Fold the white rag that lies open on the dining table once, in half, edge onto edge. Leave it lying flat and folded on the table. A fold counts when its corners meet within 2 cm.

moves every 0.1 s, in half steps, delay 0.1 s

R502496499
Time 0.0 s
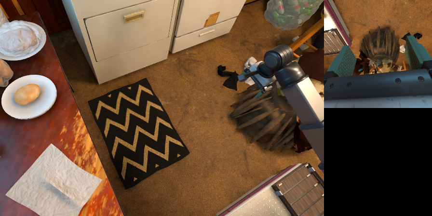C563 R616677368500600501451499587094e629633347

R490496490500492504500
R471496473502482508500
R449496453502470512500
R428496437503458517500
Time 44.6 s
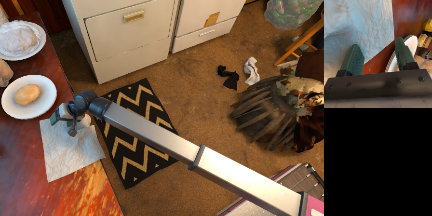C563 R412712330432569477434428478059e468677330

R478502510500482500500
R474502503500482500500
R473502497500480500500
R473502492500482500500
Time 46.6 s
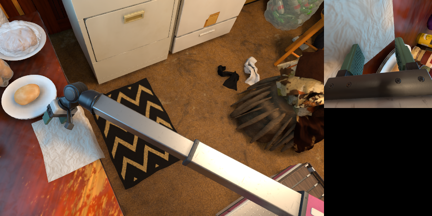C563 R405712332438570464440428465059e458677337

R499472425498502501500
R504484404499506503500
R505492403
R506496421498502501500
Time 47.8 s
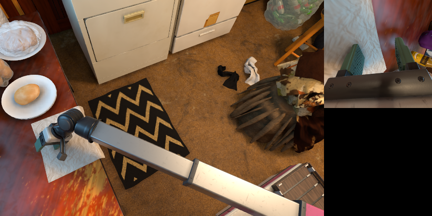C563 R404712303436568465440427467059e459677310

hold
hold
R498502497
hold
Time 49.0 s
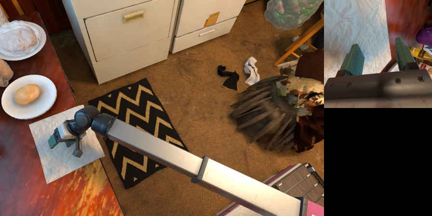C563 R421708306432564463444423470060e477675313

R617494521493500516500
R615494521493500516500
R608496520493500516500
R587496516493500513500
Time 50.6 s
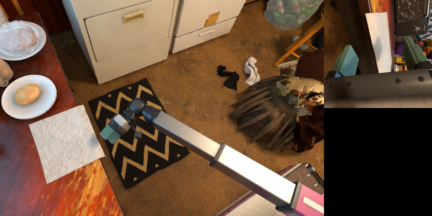C563 R463717314435515425487401492085e516703336

R469510481487492519495
R462504478495498512500
R466498480498500505460
R480496488498500501460
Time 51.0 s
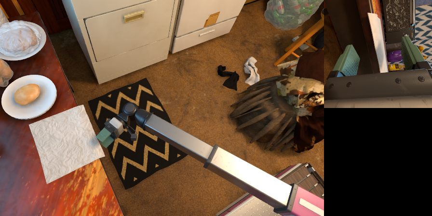C563 R456720311439501421499400500065e508714336

R494496497500500500460
R502494499500500500460
hold
hold
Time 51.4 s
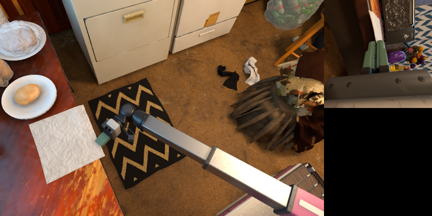C563 R454720310439500421500400500002e505715335

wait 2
R495480516503502498500
R488460532507504492500
R482444542515504478500
R481438540525504463500
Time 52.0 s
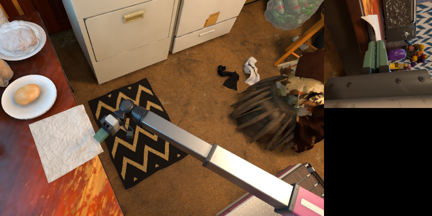C563 R452715314438506422495400497002e504710338

R482446521532504447500
R485464497536504434500
R485476481540504427500
R483482478540502427500
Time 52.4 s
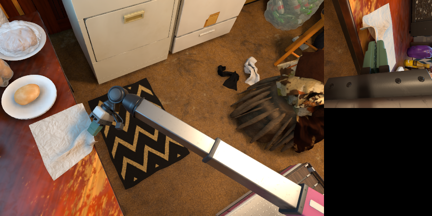C563 R448706317448549430455415474002e497684339

R478486473540502427500
R475486473539502426500
R469488469539502426500
R464488468536502429500
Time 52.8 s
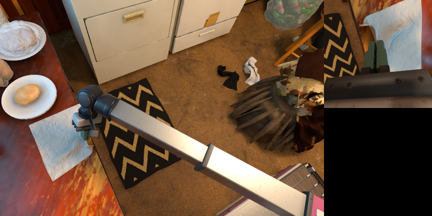C563 R443703311485586451419461457002e476663326

R449490471526500444500
R434494480513498463500
R423500502496492481500
R420502517480488497500
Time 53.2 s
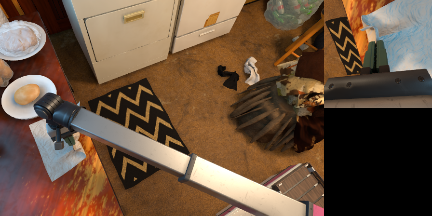C563 R430703306518592465412500453002e448658313

R425496496467490514500
R432488460460494527500
R440478433455498539500
R447470422453502547500
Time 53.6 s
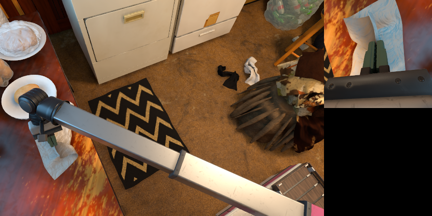C563 R413702302511582444417477450002e432662319

R467470429460504543500
R488474445473506534500
R499482469486504519500
R502490487
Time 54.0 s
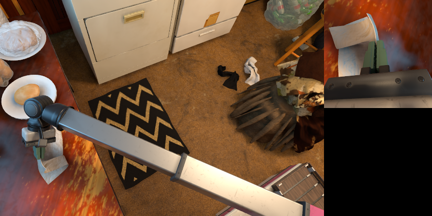C563 R407698289489566426427444462002e436665316

hold
hold
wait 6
R494514501499512494500
R486532503498524488500
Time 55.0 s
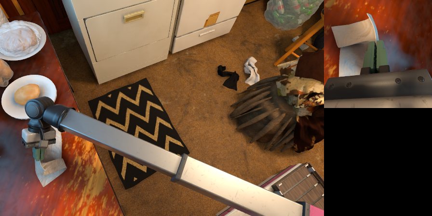C563 R407698289488565425427443462002e437666315

R482538505498528488500
R485532506499526489500
R492518502499516494500
hold
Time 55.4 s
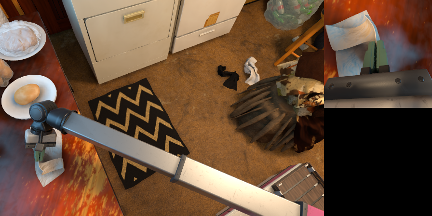C563 R403706290480565427417449477002e437673315

hold
hold
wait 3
R502492499
hold
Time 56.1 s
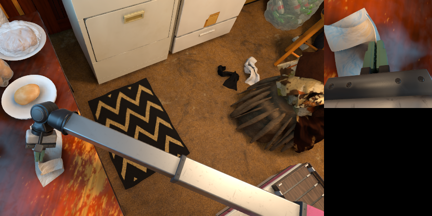C563 R403707290479565427416450480002e437674315

hold
hold
R516496488498504508500
R529500479496506518500
R535500473496506521500
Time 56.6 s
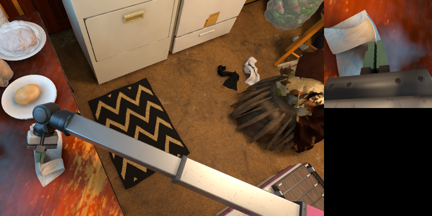C563 R405707288475564427418447481002e439674314

R530500476496504518500
R519498485498502513500
hold
R502494499498500501500
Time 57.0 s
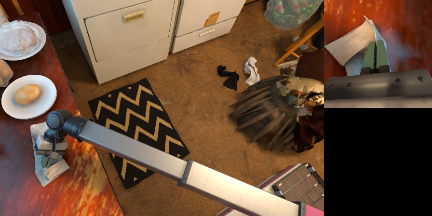C563 R410708284467559427424437484002e450678310

hold
hold
hold
R498502501494510490500
R495508503492516482526
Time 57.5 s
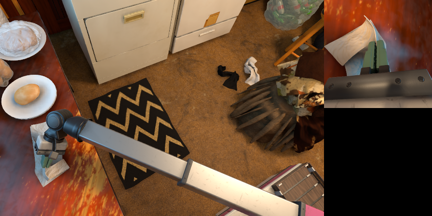C563 R410708284467559426424437485002e450678310

R497504502495512487500
hold
hold
R500494500
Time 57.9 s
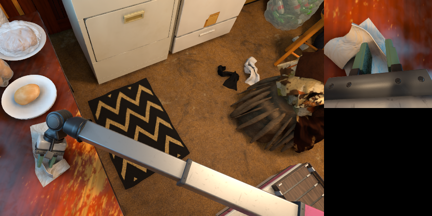C563 R409710285466559427417444493028e449679311

R489484501498500505500
R480472505499500510511
R481456511507498508500
R489440518515494506531
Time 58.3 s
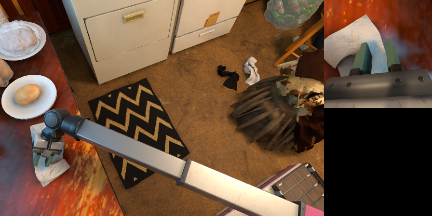C563 R406706285464557426420441493038e447678311

R502418520523492503500
R517402518527490503516
R535396513528490500500
R549398509525490500512
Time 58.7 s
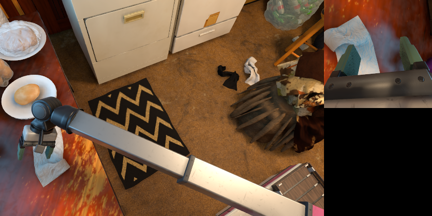C563 R407689290467568435422441478075e446659312

R564404508522490499500
R575414506520492498505
R581426501515492498500
R580434496510492497500
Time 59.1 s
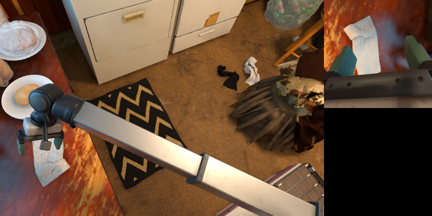C563 R421670291472578445424447464092e456636309

R568452494507496496500
R550466495503498498500
R526484497
R509492500
